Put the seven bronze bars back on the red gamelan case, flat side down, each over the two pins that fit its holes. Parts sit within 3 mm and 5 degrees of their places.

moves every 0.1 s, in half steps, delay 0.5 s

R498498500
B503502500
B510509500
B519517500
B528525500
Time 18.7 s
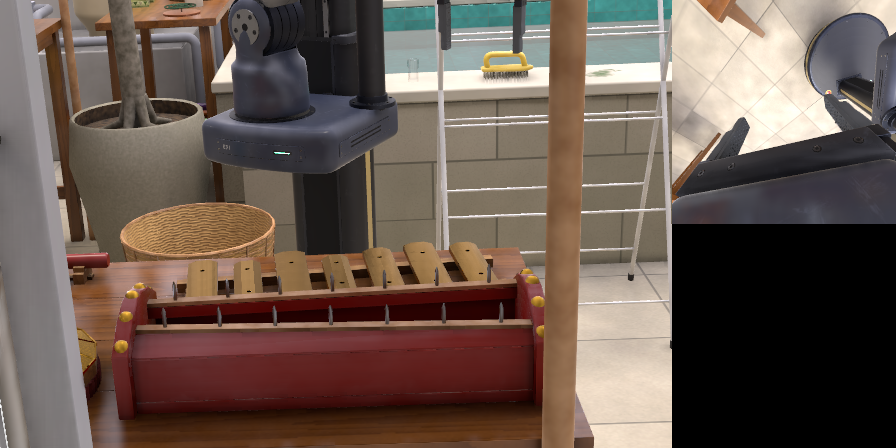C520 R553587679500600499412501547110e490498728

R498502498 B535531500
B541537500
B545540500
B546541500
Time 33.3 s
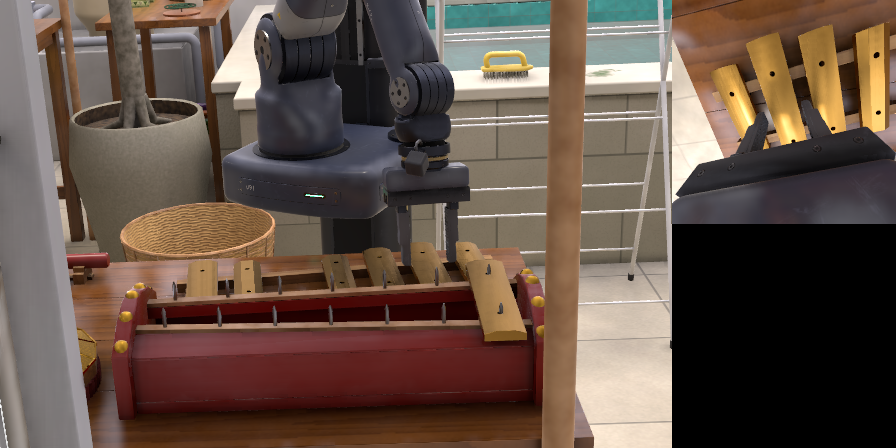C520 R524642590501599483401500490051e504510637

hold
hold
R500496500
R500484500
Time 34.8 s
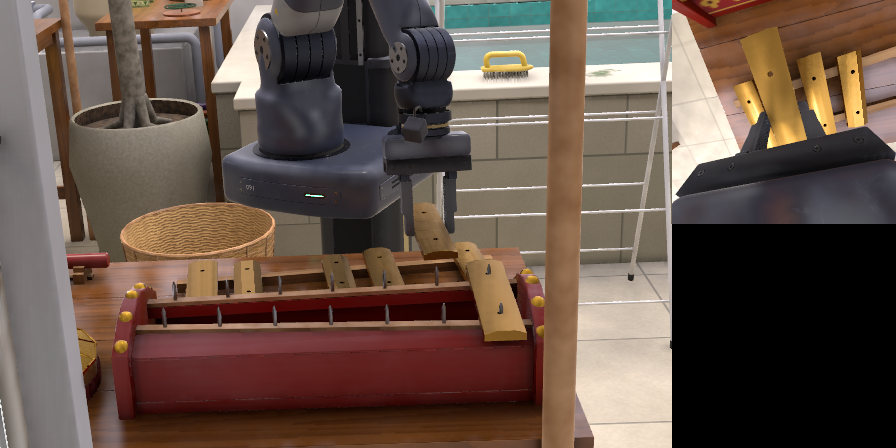C520 R523627583501599484400500493042e499505643

R497494401498504500500
R496494409
R497494421498502500500
R498494432498504500500
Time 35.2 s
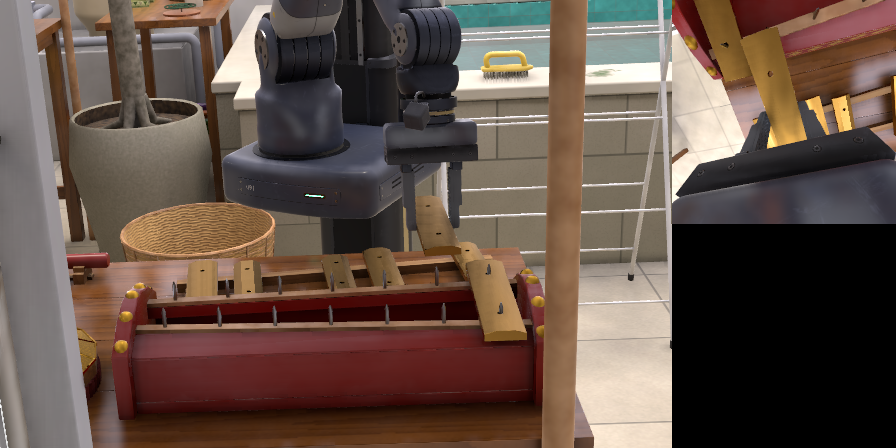C520 R522619559500599483400500496042e499513631

R497494448498504500500
R497492462498504500500
R498492474
R499494484
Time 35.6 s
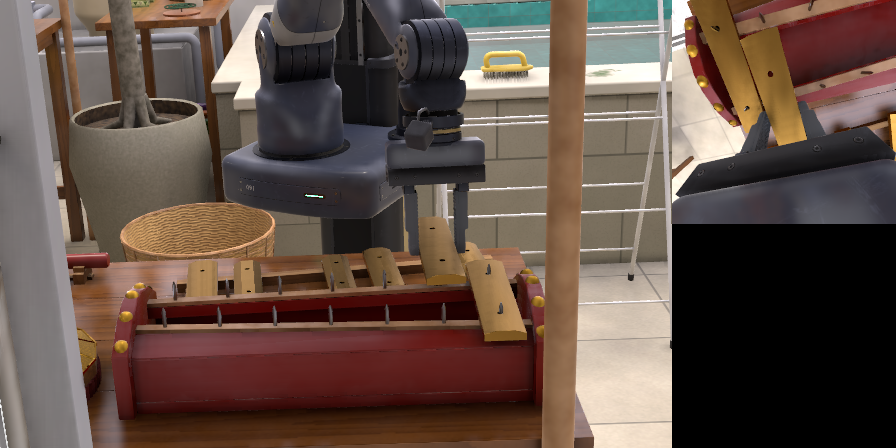C520 R522619540500599484400499498042e499522621

R501496494
R500500502
R500498504
R500496502
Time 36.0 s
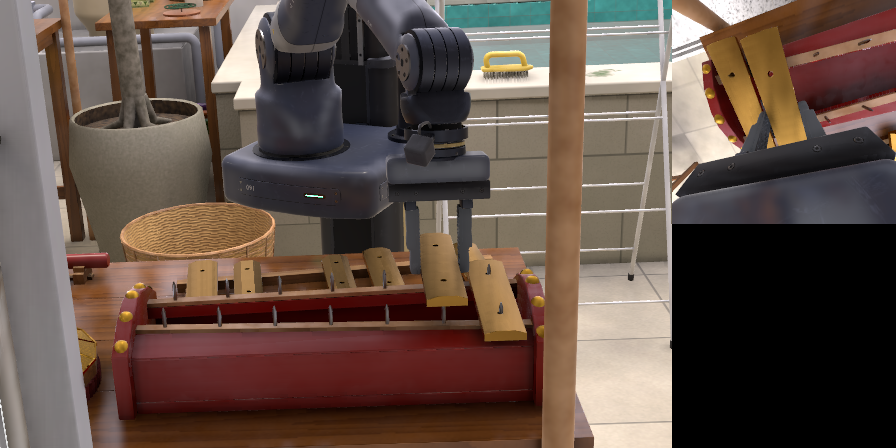C520 R521619527499599484400499501042e500532614

hold
hold
hold
R498494504
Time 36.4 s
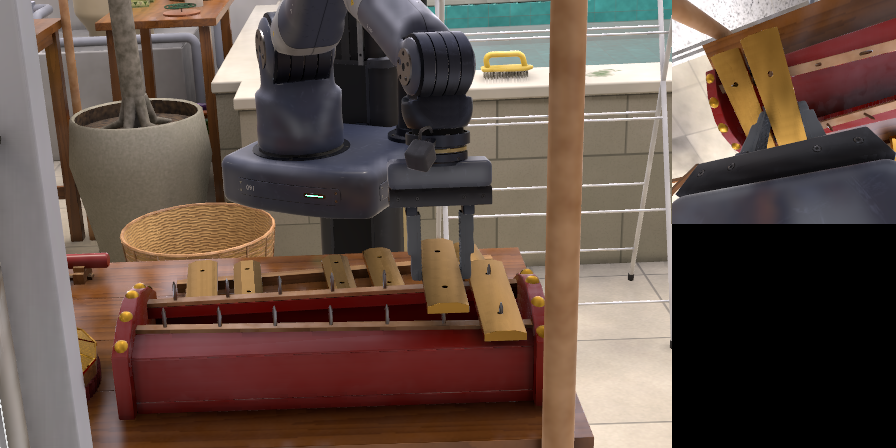C520 R521620525499599483400499501042e500534612

R497496506498502500500
R497498506
R497500506
R498504504
R498506502
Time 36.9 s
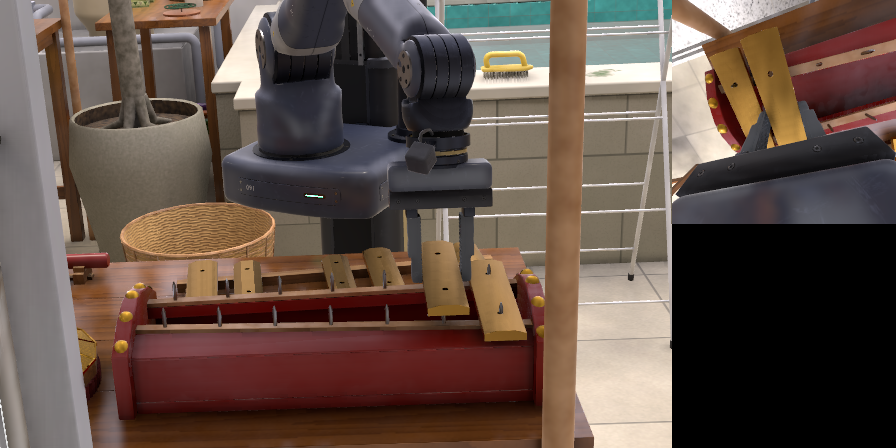C520 R521620525499599483400499501042e500535612

R500504502
R500504504
R500504504
R500506504
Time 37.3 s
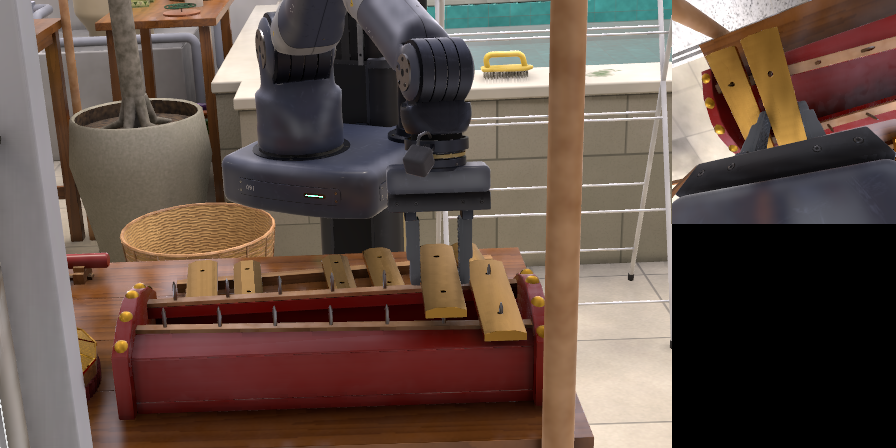C520 R521622525499598483400499502042e500534612

R500504502
R500504502
R500504502
R498502504
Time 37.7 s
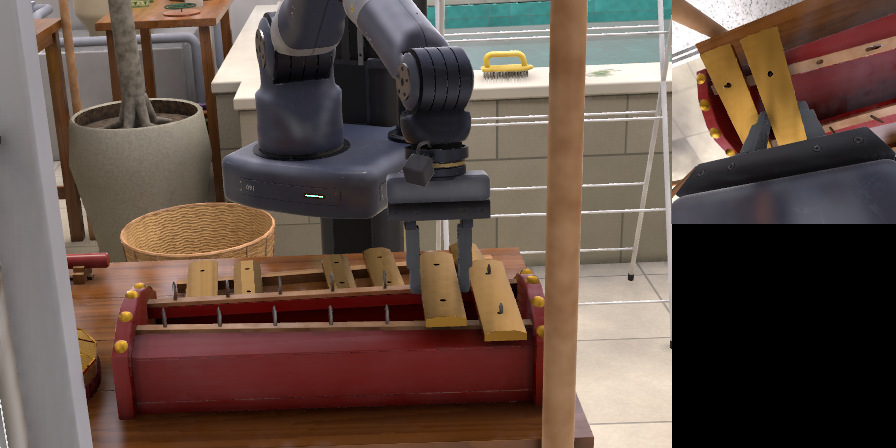C520 R521624525499598483400499502042e500535612

R498504504500500500510
R500500502500500500507
hold
hold
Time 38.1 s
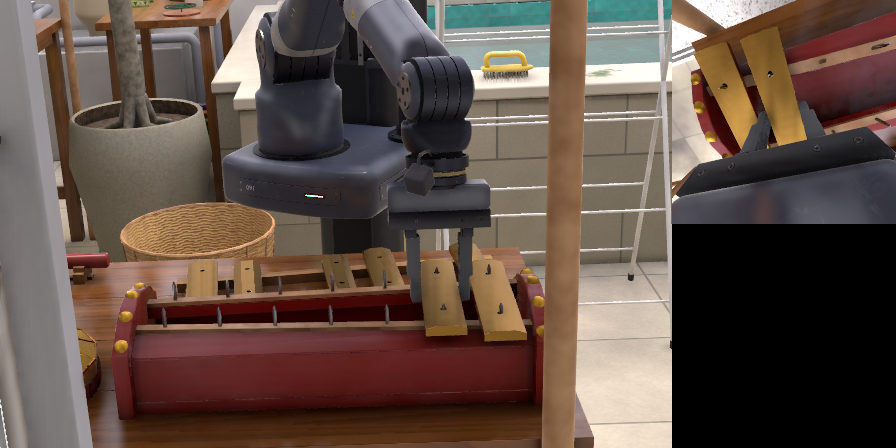C520 R521627525499598483400499502042e500536611

hold
hold
hold
R498486504
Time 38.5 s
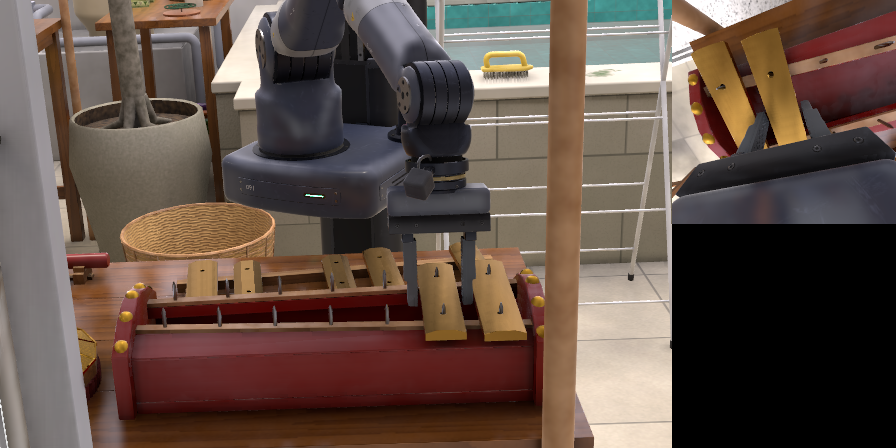C520 R521628525499599483400499502050e500537611

R498472504
R489460509500498500500
R478456518
R453464538500498498500
R429478556500496498500
R416488565
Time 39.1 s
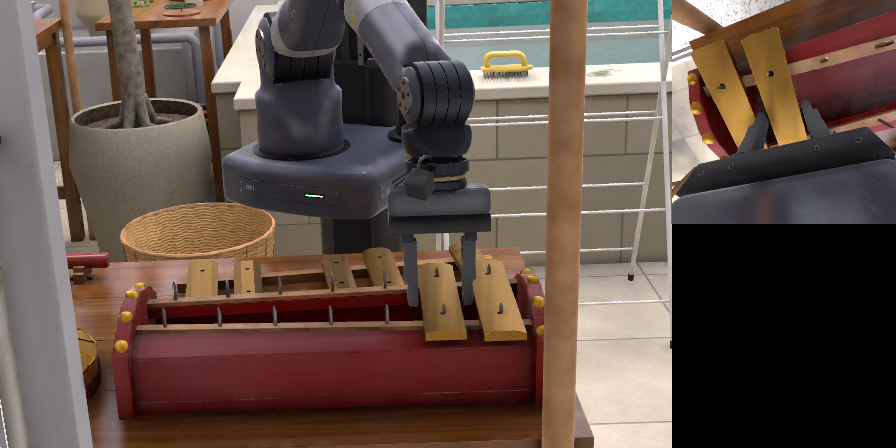C520 R521627525499599483400499502050e500536611

R416496567500498500500
R416500567500498500500
R414498567500496500500
R414498567
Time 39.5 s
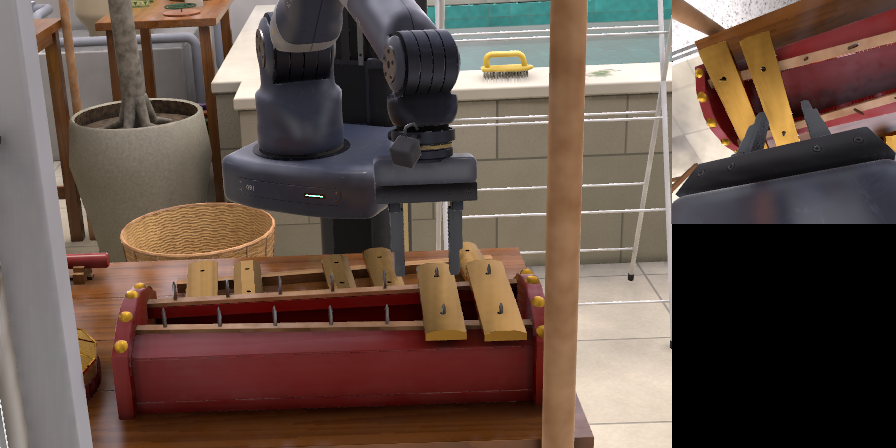C520 R516619529500599483400500501050e497528615

R416498567
R416498567500498500500
R416500567500496500500
R416504567
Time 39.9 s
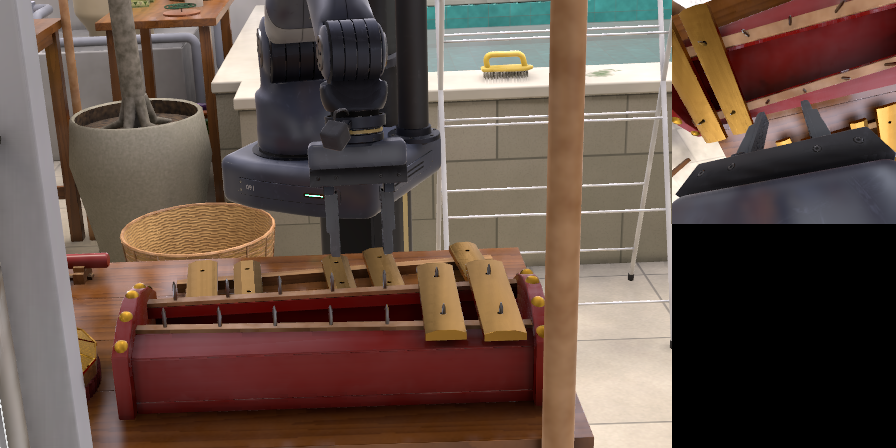C520 R495618545501598482400500498050e485513628

R418510565500498502500
R418524563500496502500
R425536560
R433546552502498500500
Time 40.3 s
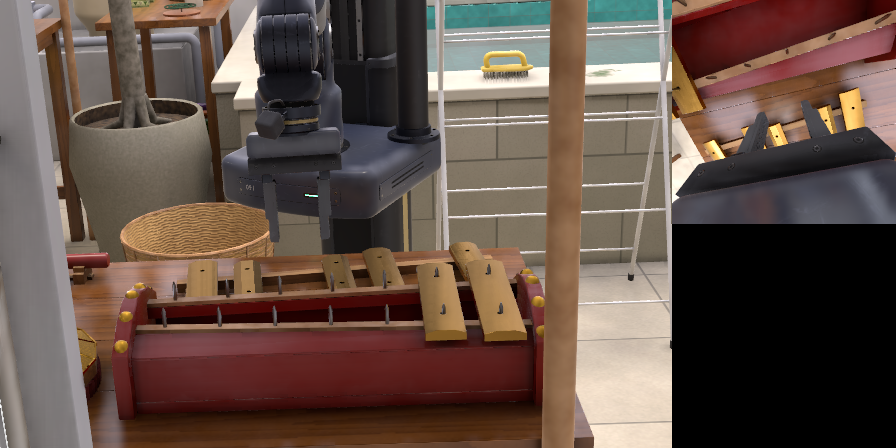C520 R476618560501598482400501496050e476506637

R446552543500498500500
R459552533500498500500
R472546522500498500500
R485534513
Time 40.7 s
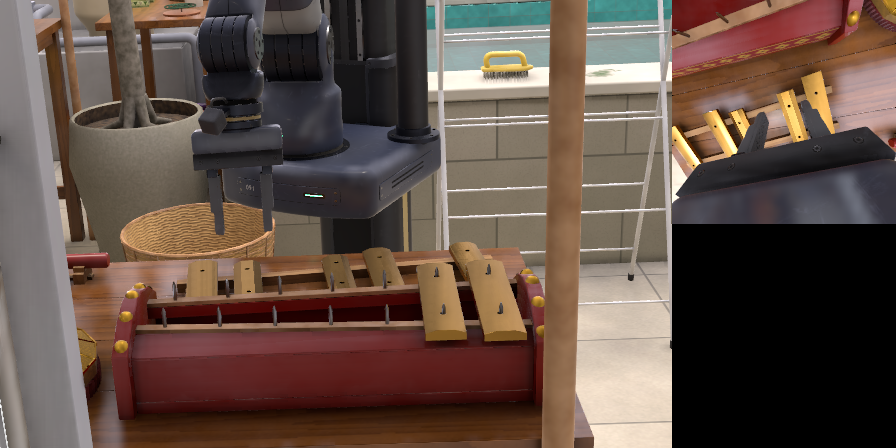C520 R461621572501598482400500494050e470504641

R491524507500498500500
R498514504
R500508502
hold
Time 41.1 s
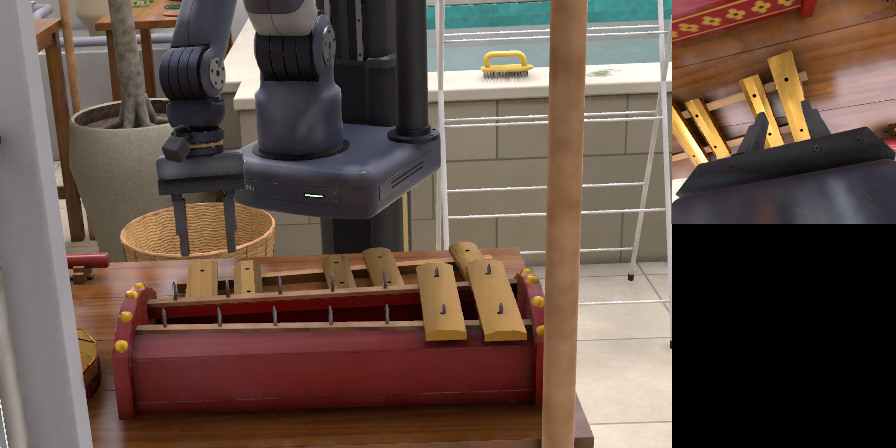C520 R449632582502598482400501492050e463506639

hold
hold
R498504502
R496514500500500502500
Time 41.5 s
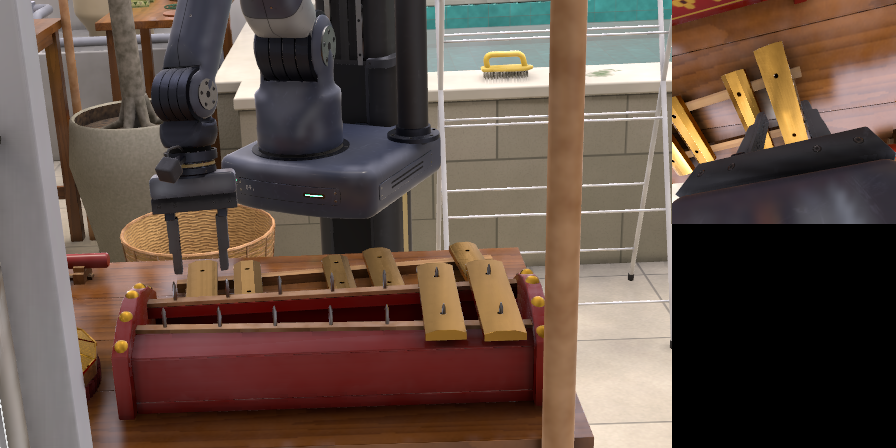C520 R446638583502598482400501490050e460509636

R496522500
R498526500
R500524502
R500516502
R500510502500500500472
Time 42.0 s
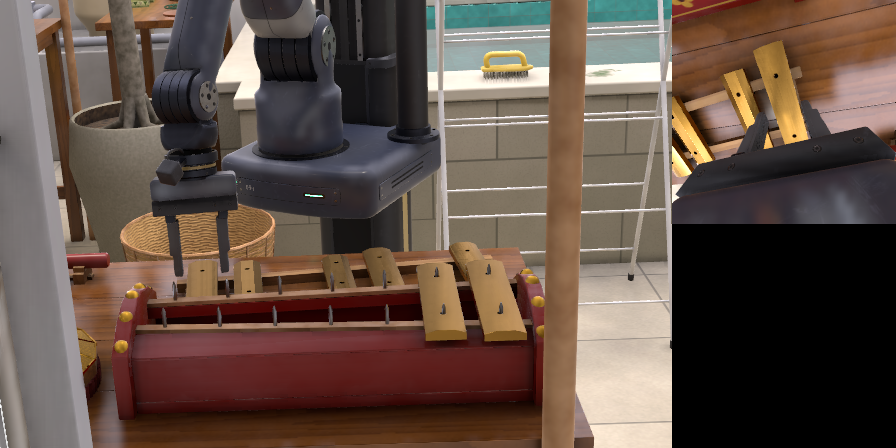C520 R446639583502598482400501490050e460509635

hold
hold
hold
hold
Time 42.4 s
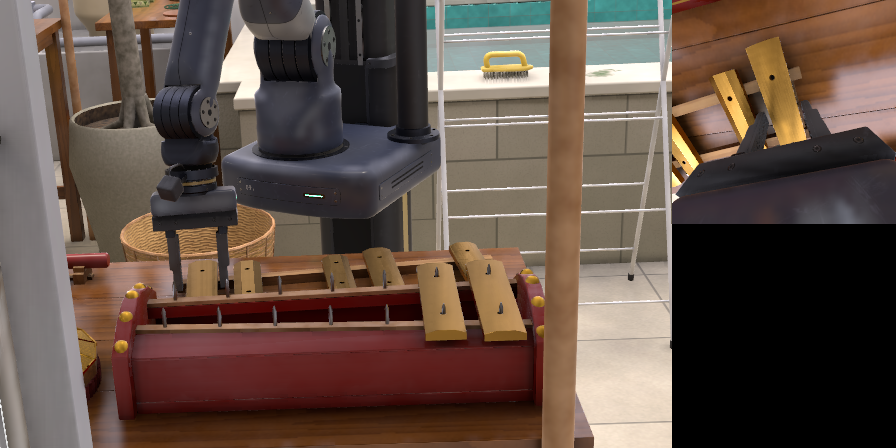C520 R446644583501598482400500491050e459513631

hold
R500492502
R500480502
R500460500500502500500
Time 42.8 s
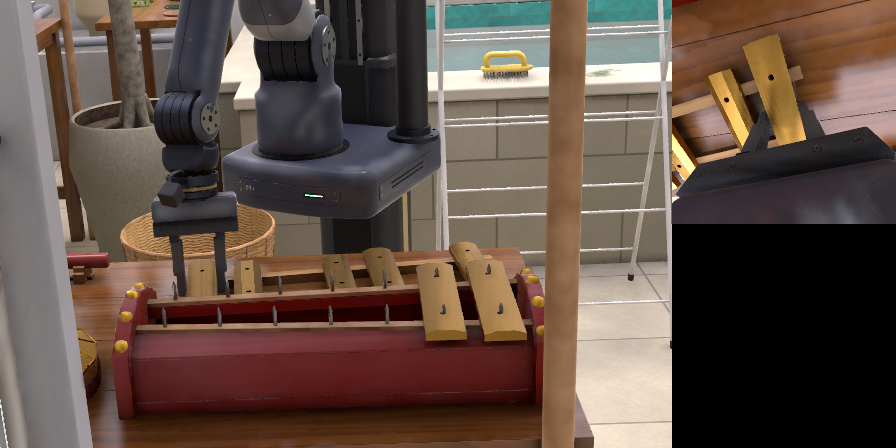C520 R446646583501598483400500491041e458513630

R504442496
R513424489498502500500
R526414476498504500500
R541420463
R555436451500502500500
R563452441500502500500
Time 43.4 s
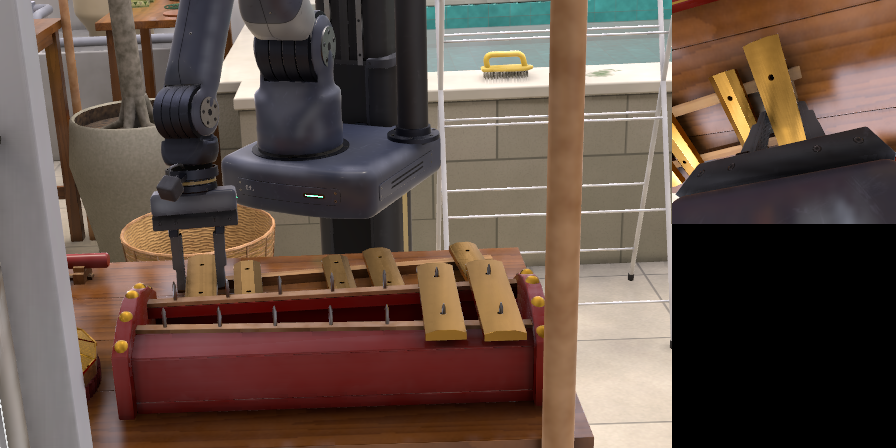C520 R446642583501599483400500491041e459511633

R568466436500502500500
R570476434498502500500
R570484434498502500500
R572490434498504500500
